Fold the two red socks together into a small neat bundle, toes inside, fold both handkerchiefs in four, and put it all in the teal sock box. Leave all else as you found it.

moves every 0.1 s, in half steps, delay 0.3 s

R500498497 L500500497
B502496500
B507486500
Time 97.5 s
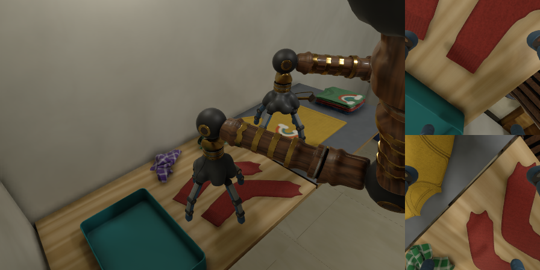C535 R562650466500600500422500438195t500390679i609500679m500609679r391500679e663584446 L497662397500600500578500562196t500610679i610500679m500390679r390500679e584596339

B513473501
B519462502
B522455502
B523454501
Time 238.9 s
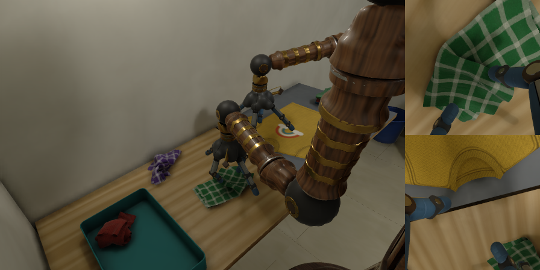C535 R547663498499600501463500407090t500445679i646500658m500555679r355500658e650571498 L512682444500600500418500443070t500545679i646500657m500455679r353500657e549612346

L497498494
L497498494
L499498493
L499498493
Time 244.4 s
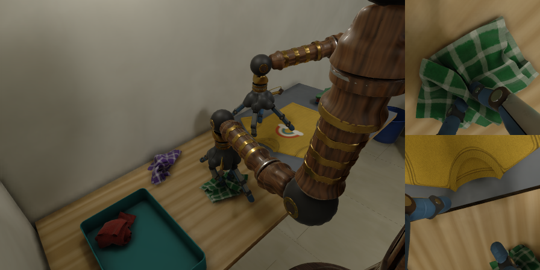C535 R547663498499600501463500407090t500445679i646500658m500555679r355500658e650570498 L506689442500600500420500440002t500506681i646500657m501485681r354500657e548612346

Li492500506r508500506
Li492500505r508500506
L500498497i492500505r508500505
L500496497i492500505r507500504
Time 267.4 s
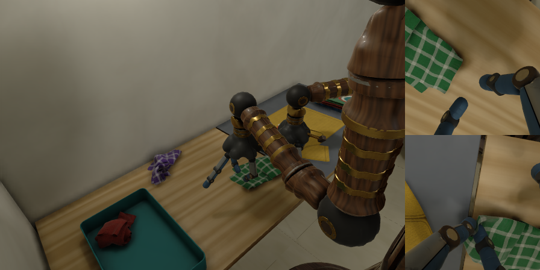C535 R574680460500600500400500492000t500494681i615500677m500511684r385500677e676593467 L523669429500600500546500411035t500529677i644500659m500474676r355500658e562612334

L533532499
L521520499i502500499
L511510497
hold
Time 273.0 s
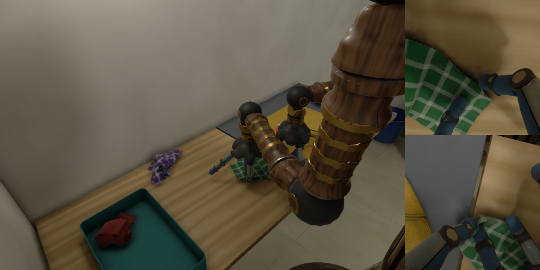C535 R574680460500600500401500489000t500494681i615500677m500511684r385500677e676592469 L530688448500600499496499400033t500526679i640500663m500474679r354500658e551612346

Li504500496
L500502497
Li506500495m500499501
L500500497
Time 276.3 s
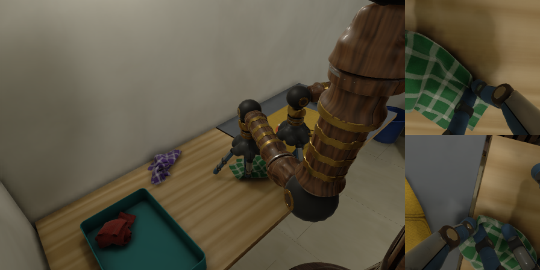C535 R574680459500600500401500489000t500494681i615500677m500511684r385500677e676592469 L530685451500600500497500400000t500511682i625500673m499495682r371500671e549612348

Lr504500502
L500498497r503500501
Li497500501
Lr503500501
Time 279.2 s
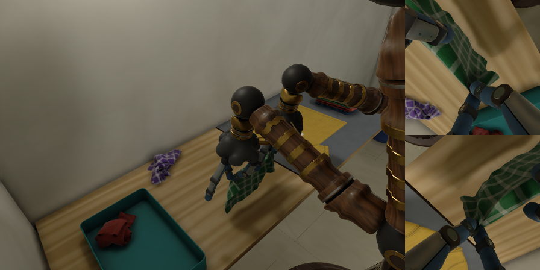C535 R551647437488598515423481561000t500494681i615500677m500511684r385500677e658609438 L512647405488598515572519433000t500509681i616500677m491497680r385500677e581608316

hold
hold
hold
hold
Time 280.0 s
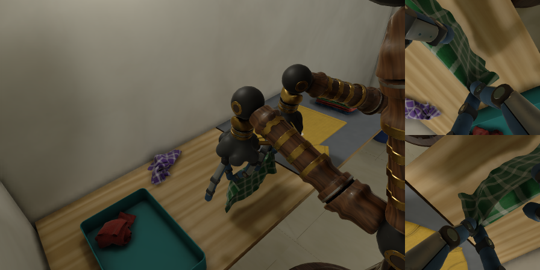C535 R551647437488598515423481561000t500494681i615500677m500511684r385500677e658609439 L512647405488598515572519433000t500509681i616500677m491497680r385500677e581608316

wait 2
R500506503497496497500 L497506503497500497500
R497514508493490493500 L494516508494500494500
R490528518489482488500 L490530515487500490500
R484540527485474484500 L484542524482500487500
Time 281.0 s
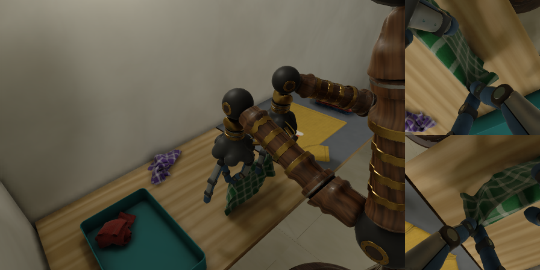C535 R549653440495600506415493552000t500495681i615500677m500511684r385500677e653610435 L510653409495600506573508432000t500509681i616500677m491497680r385500677e573611323

R479540539501476501500e475500494 L479540539
R481536535504480502500e491494539 L481534535
R479534539506482503500e494488566 L481532535
R475534543503482503500 L479536539
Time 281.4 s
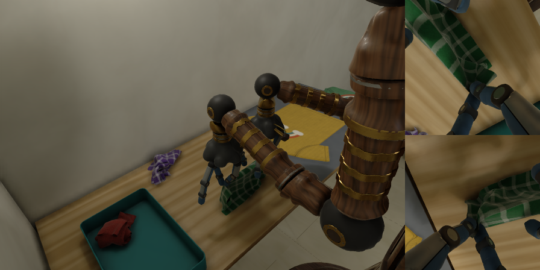C535 R544664449501600498405501532000t500495681i615500677m502511684r385500677e643612425 L504664417500600500573500432000t500508681i616500677m491497680r385500677e562613332

R475534546501486501500 L476538542
R474534545500488503500 L475536543
R474534542501488504500 L476534542
R477532539503490503500 L478532538
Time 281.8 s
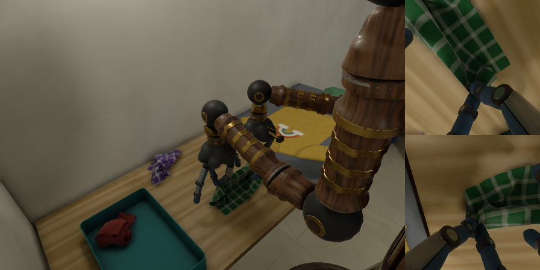C535 R539672457501600500402501518000t500495681i615500677m502511684r385500677e640609437 L500672425500600500573500432000t500508681i616500677m491497680r385500677e555613338

R479530536501492501500 L480530534
R482526531 L482526528
R487522527 L488522522
R490518521 L490520518
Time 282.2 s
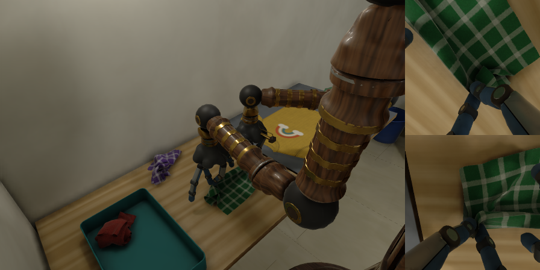C535 R534680466501600500400501509000t500495681i615500677m502511684r385500677e636605448 L494680435500600500573500432000t500508681i616500677m491497680r385500677e547612345

R491516517 L493516515
R494510511 L494510511
R497506506 L497506506
hold
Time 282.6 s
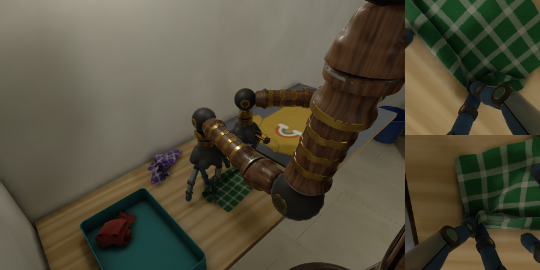C535 R530686472501600500400501507000t500495681i615500677m502511684r385500677e632603453 L491686440500600500573500432000t500508681i616500677m491497680r385500677e542611349

hold
hold
hold
R503498500
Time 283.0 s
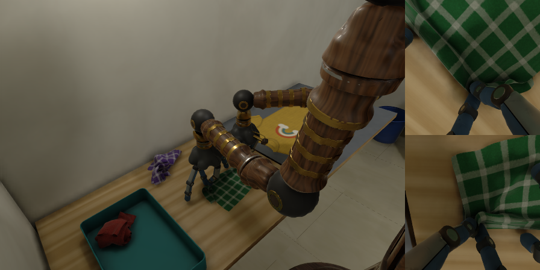C535 R529688474500600500400500507000t500495681i615500677m502511684r385500677e630602455 L490688442500600500573500432000t500508681i616500677m491497680r385500677e540611351

hold
hold
Lm508547460
Lt500474481i505500498m508536472r494500497
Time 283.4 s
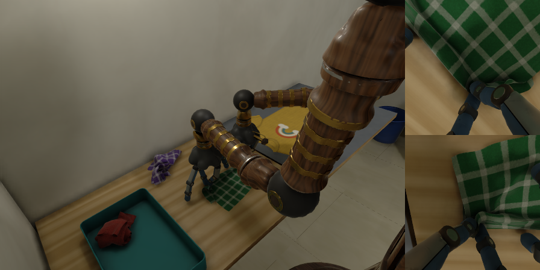C535 R529688474500600500400500507000t500495681i615500677m502511684r385500677e630602455 L490688442500600500573500432000t500508681i616500677m491497680r385500677e540611351

Lt500497492i518500490m506507490r484500491
Lt500519498i522500487m508477498r477500487
Lt500523500i524500484m506469501r481500488
Lt500525501m510466500r485500489
Lt500510500m504483501r491500492
Lt500502500m502496500
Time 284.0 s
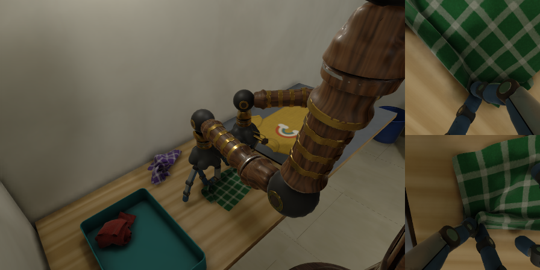C535 R529688474500600500400500507000t500495681i615500677m502511684r385500677e630602455 L490688442500600500573500432000t500512677i631500669m492495677r370500669e540611351

Lr498500498
Lm499502501
L500498500t500499500
hold
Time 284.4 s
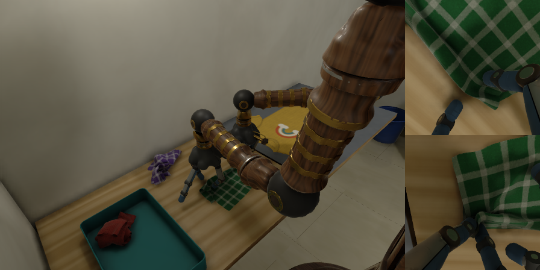C535 R529688474500600500400500507000t500495681i615500677m502511684r385500677e631602455 L490688442500600500573500432049t500534678i645500658m501466678r355500658e540611351

L499496499
L497496500
L497494500
L497486497
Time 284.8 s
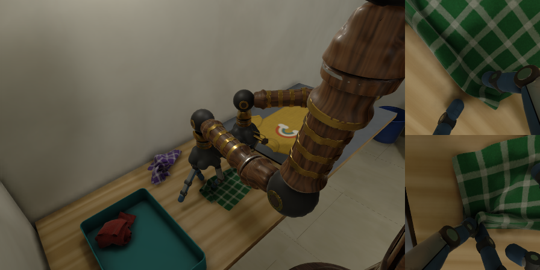C535 R529688474500600500400500507000t500495681i615500677m502511684r385500677e630602455 L490688442500600500573500432046t500532679i646500658m500467679r354500657e540611351

L497474491
L499464487
L499458484500502500500
L499464487
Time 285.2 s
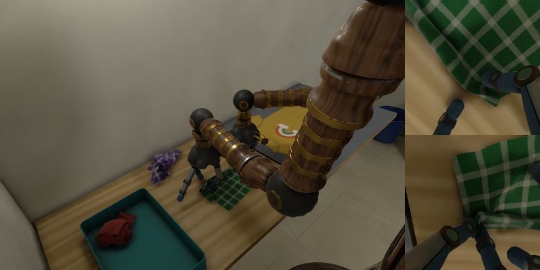C535 R529688474500600500400500507000t500495681i615500677m502511684r385500677e630602455 L489686443500600500573500432045t500532679i646500658m500467679r354500657e540611351

L500474492
hold
L500496497
hold
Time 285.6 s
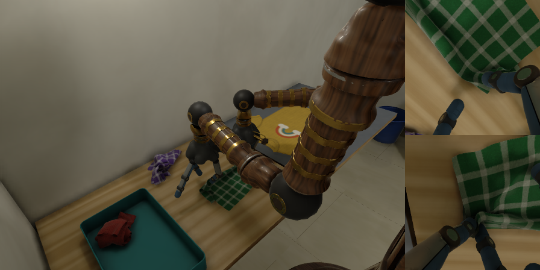C535 R529688474500600500400500507000t500495681i615500677m502511684r385500677e630602455 L488678440500600501572501431045t500532679i646500658m500467679r354500657e541611349

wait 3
L503498500
hold
L503498500
hold
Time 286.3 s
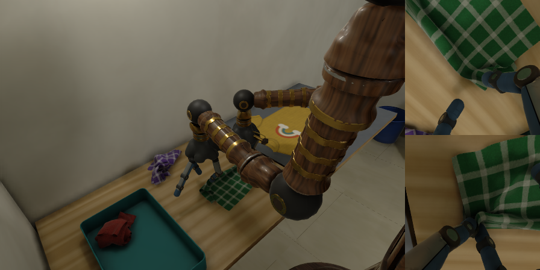C535 R529688474500600500400500507000t500495681i615500677m502511684r385500677e630602455 L488677439500600500572500431045t500532679i646500658m500467679r354500657e541611349

hold
L502502493499500499500t500499500m500502500
L502508487497500497500t500496500m500506500
L499518479494500494500t500496500
L499526470492500491500t500498500m500501499
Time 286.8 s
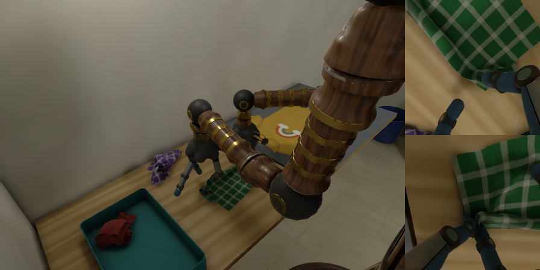C535 R529688474500600500400500507000t500495681i615500677m502511684r385500677e630602455 L488677440500600500572500431045t500532679i646500658m500468679r354500657e541611349

L499528467492500491500t500494498i498500502m500510496r502500502
L499528470492500491500t500498500i501500500m500501500r499500500
L500526480t500497499i499500501m500506498r501500501
L500522489496500498500t500492496i496500504m500512494r505500504
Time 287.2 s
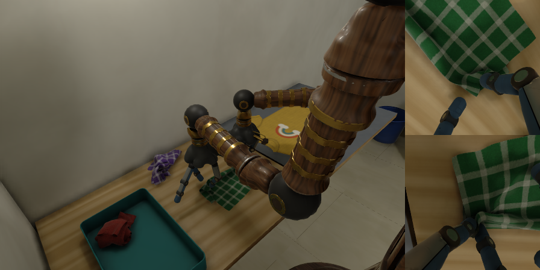C535 R529688474500600500400500507000t500495681i615500677m502511684r385500677e630602455 L488682435505600495572493431037t500528679i646500658m500472678r354500658e541611349

R503500500 L503518494t500501501i501500499m500497501r500500499
L501514499500500500500i503500497r495500496
L501508501i503500497r493500494
R501498499 L498502504r497500497
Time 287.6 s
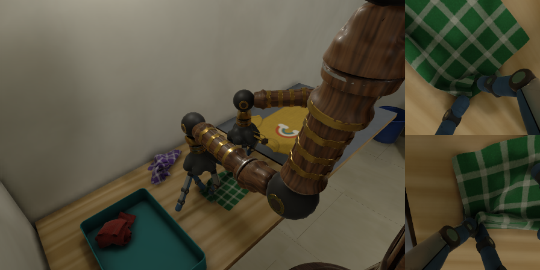C535 R529688474500600500400500507000t500495681i615500677m502511684r385500677e631602455 L488687431509599491572488432019t500521676i643500661m500483674r360500663e540611350

L497498508r497500497
L495498513
L494498517
L493498518
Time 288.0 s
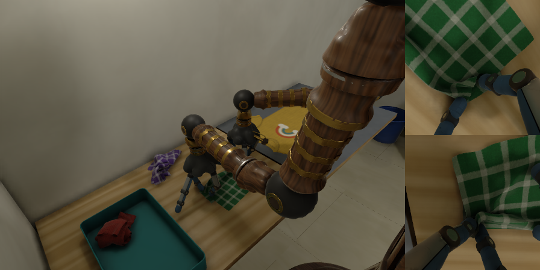C535 R529688474500600500400500507000t500495681i615500677m502511684r385500677e631602455 L488689431509599492572488432033t500526679i646500658m500474678r356500659e539611350

L495500515503500503500
L498500510506500506500
L500500503510500510500
L501500499511500512500m500499501
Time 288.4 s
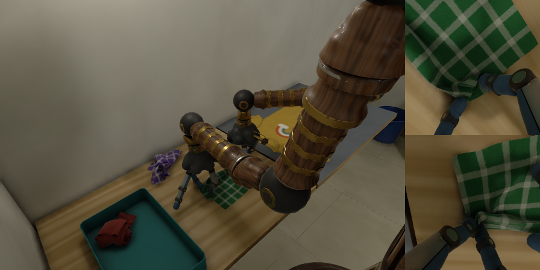C535 R529688474500600500400500507000t500495681i615500677m502511684r385500677e631602455 L486689435509599492572488432033t500527679i646500658m500474678r354500657e536610353

L503502497508500509500
L501500499506500506500
hold
L500500500501500501500
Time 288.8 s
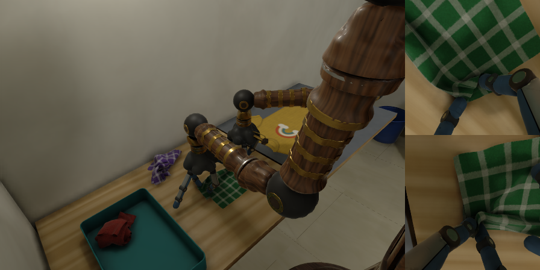C535 R529688474500600500400500507000t500495681i615500677m502511684r385500677e631602455 L486689436502600498572497431034t500527679i646500658m500473679r354500657e540611350

hold
L501500499
hold
L503496497
L503492497t500501500
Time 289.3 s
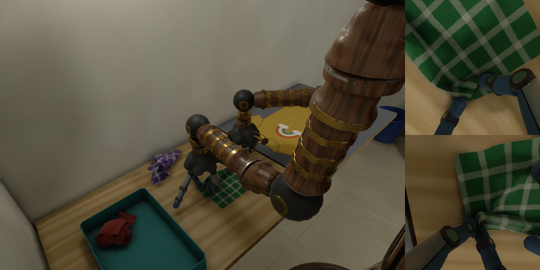C535 R529688474500600500400500507000t500495681i615500677m502511684r385500677e630602455 L486689437500600500572500431034t500526679i646500658m500473679r354500657e541611349

L503486497
L503480494
L503482494
L504488496
hold
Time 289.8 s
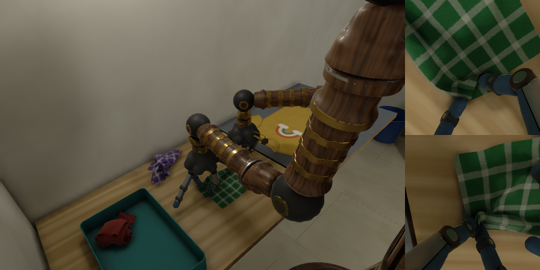C535 R529688474500600500400500507000t500495681i615500677m502511684r385500677e630602455 L486688436500600500572500431035t500527679i646500658m500473679r354500657e542611348

hold
hold
L501500499t500505500m500495500
L503502497500502500500t500508500m500492500
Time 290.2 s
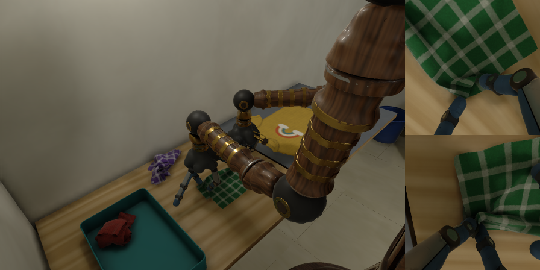C535 R529688474500600500400500507000t500495681i615500677m502511684r385500677e631602455 L486686436500600500572500431035t500527679i646500658m500473679r354500657e543611348

L506506494500506500500
L506512492501508501500t500503500
L506514492501508501500
L506512492500508500500
L506508494
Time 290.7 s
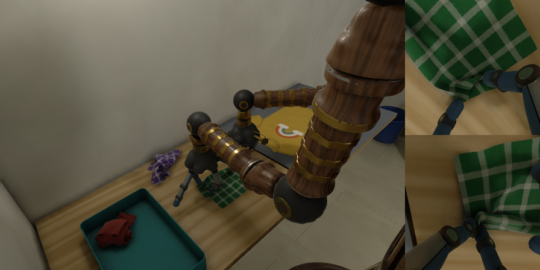C535 R529688474500600500400500507000t500495681i615500677m502511684r385500677e631602455 L487687435500600500570500429049t500535679i646500658m500466679r354500657e543612347

L504506496500502500500
L503502497500502500500
hold
hold
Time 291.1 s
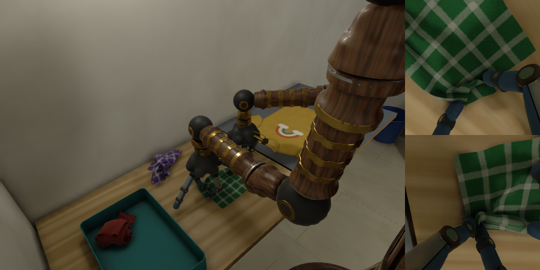C535 R529688474500600500400500507000t500495681i615500677m502511684r385500677e631602455 L488689434500600500567500426050t500535679i646500658m500465679r354500657e544612346

L506500494t500503500m500497499
L510500490t500510500m500491499
L510500487t500517500m500483499
L510498487t500519500m500486500
L509498492t500514500m500492501
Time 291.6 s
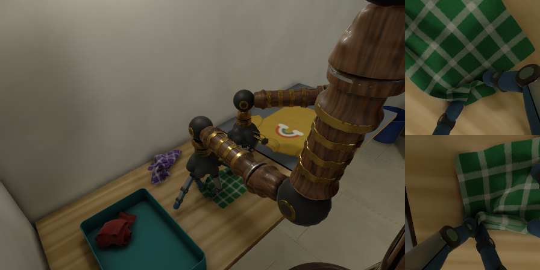C535 R529688474500600500400500507000t500495681i615500677m502511684r385500677e630602455 L488690433500600500567500425051t500535679i646500658m500465679r354500657e545612346

L506500494t500503500m500498501
Lt500493499i499500501m500508499r502500501
Lt500480495i494500505m500523492r507500506
Lt500498500i501500500m500499500r499500500
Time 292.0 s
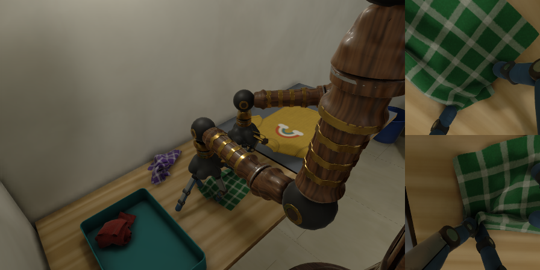C535 R529688474500600500400500507000t500495681i615500677m502511684r385500677e630602455 L490690431500600500567500425086t500555679i646500658m500450678r354500657e547612344

L501498499t500498500i501500500m500505500r499500500
Lt500492498i495500504m500512497r505500504
Lt500503502i501500499m500492502r499500499
Li503500497
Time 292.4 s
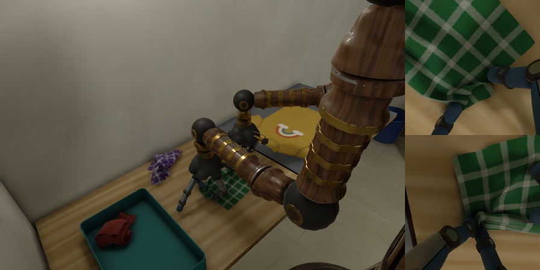C535 R529688474500600500400500507000t500495681i615500677m502511684r385500677e630602455 L490690431500600500567500425061t500543676i643500660m500463675r357500660e547612344

Li507500494
hold
Lt500502500i504500496m500496501
Li501500498
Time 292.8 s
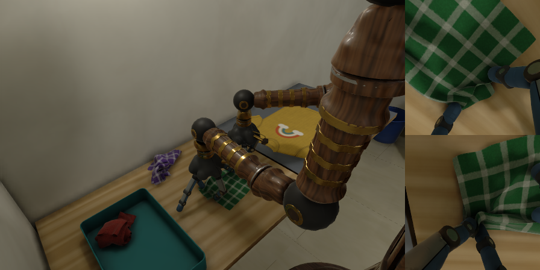C535 R529688474500600500400500507000t500495681i615500677m502511684r385500677e630602455 L490690431500600500567500425071t500547678i641500662m500457678r356500659e547612344

Li501500499
hold
Lt500498500m500501501
L501494499t500492500m500507500
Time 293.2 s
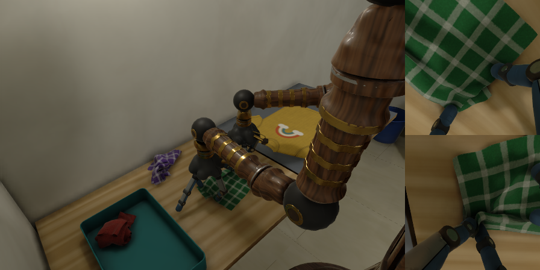C535 R529688474500600500400500507000t500495681i615500677m502511684r385500677e630602455 L490690431500600500567500425080t500550679i644500660m500451679r355500658e547612344

L501488499t500488500m500512500
L501482499t500488500m500513500
L501478501t500488500m500512500
L501482501500498500500t500488500m500513500
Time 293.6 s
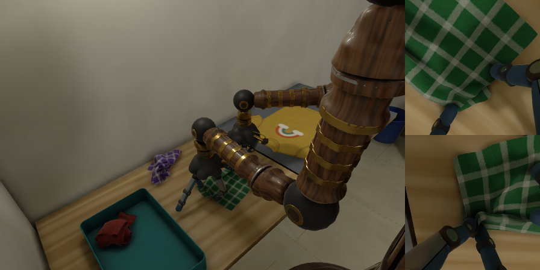C535 R529688474500600500400500507000t500495681i615500677m502511684r385500677e630602455 L490689431500600500567500425075t500547679i644500659m500453679r355500658e548612343

L501490504t500495498i501500499m500508497
L500496506500498500500t500483491i498500501m500526487r505500505
L500496506500498500500t500497500i502500498m500503500r499500500
L500496506500496500500t500492498i501500499m500510496r502500502
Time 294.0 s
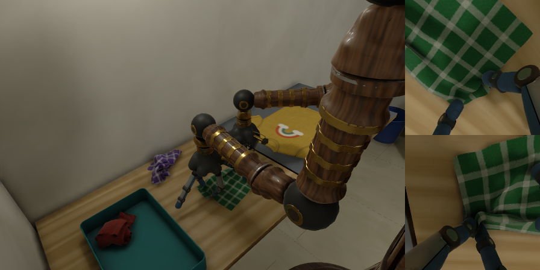C535 R529688474500600500400500507000t500495681i615500677m502511684r385500677e630602455 L490686431500600500567500426044t500531679i644500659m500468679r355500658e548612344

L498496504t500486493i500500499m500519489r503500503
L500498503500498500500t500504502i505500496m500494503r499500499
L501498504500498500500t500509506i505500496m500486508r497500497
L501498504500498500500t500512507i507500494
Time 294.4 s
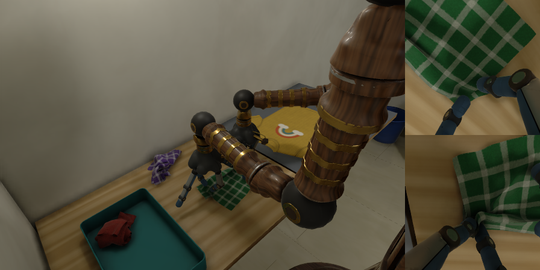C535 R529688474500600500400500507000t500495681i615500677m502511684r385500677e630602455 L490685433500600500569500427022t500522676i641500662m500481675r355500659e546612345

L500498506500496500500
L501498504i502500498
L500496503
L500496503
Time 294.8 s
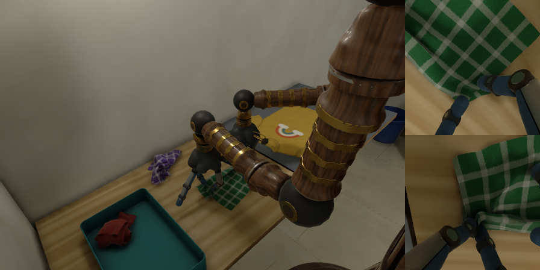C535 R529688474500600500400500507000t500495681i615500677m502511684r385500677e630602455 L490685434500600500570500428029t500525679i644500660m500477678r355500658e545612345

L500498503500498500500
hold
hold
hold
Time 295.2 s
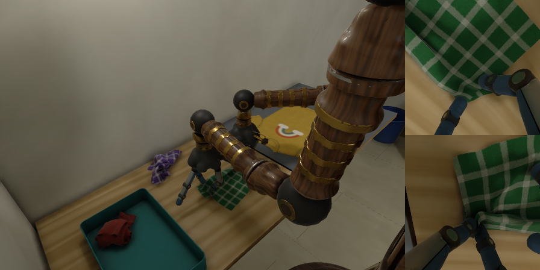C535 R529688474500600500400500507000t500495681i615500677m502511684r385500677e630602455 L490684435500600500571500429032t500526679i646500658m500474679r354500657e545612346

L501500499
L501504499
L501510499
L501514499
L501516499
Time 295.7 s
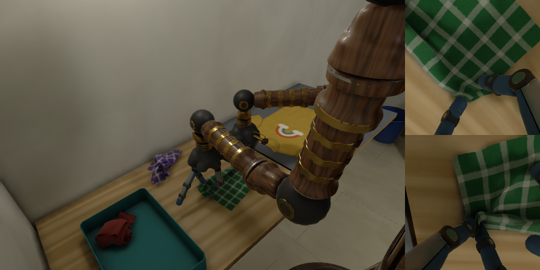C535 R529688474500600500400500507000t500495681i615500677m502511684r385500677e631602455 L490685435500600500571500430032t500526679i646500658m500474679r354500657e544612346

L501516499
L501512499
L501506499
hold
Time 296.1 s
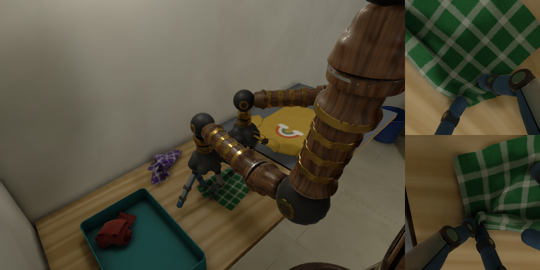C535 R529688474500600500400500507000t500495681i615500677m502511684r385500677e631602455 L490688435500600500571500430032t500526679i646500658m500474679r354500657e544612347

hold
L500500497t500495500m500505500
hold
L496500501t500495500m500505500
L494500506t500495500m500506500
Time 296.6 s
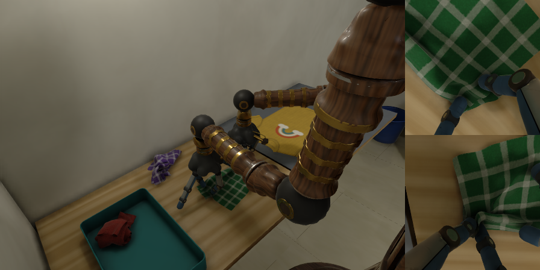C535 R529688474500600500400500507000t500495681i615500677m502511684r385500677e630602455 L490690435500600500571500430032t500526679i646500658m500474679r354500657e544612347

L496500507t500495500m500505500
L498498504t500495500m500506500
L499498501t500495500m500506500
L499498501t500495500m500506500
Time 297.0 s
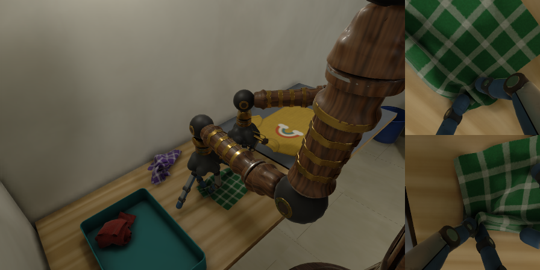C535 R529688474500600500400500507000t500495681i615500677m502511684r385500677e630602455 L489690436500600500571500430018t500518679i646500658m500481679r354500657e543612347

L499498501t500495500m500506499
L499500501t500495500m500507499
Lt500495500m500507500
L500498500t500494500m500507502
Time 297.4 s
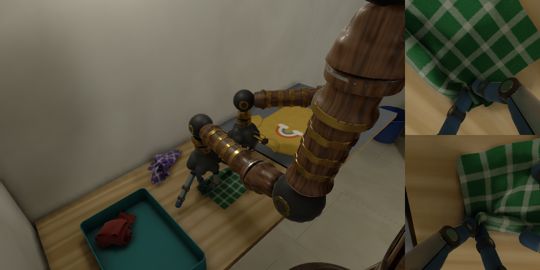C535 R529688474500600500400500507000t500495681i615500677m502511684r385500677e630602455 L488689437500600500571500430006t500512679i646500658m500487680r354500657e543611348

Lt500499499m500509500
Lt500485491i497500502m500522488r503500503
Lt500471481i493500506m500540473r507500506
Lt500462472i492500506m500551457r507500506
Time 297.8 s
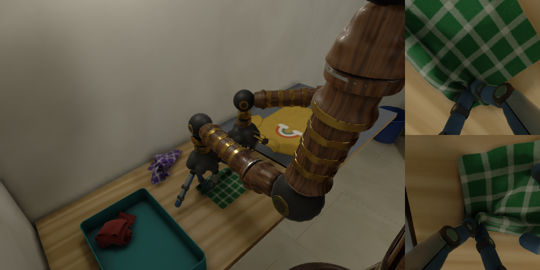C535 R529688474500600500400500507000t500495681i615500677m502511684r385500677e630602455 L488689437500600500571500430000t500511682i646500658m500491682r354500657e542611348

Li492500506r508500506
Li492500506r508500506
L503500497i492500505r508500506
L501498499i492500505r508500505
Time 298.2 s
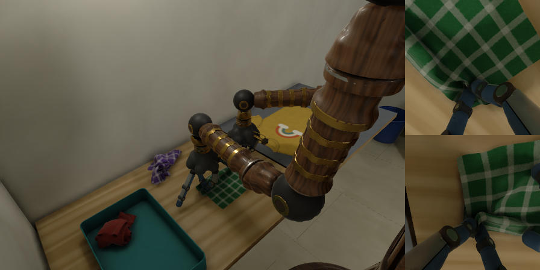C535 R529688474500600500400500507000t500495681i615500677m502511684r385500677e630602455 L488689437500600500571500430000t500511681i639500663m500493682r360500663e542611348

L501490499i492500505r508500505
L501482499i492500505r508500505
L501470499i491500505r508500505
L501464499i491500504r507500504
